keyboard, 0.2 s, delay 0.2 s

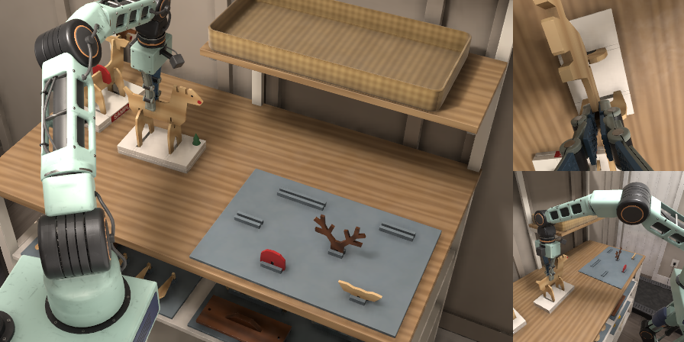R -254 1110 1502, -9 99 5, -40 1 -92, 5. Base. Camera 2085, 0 67 75, 100 0 0

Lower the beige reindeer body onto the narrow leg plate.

> a1 f5 l1 x5
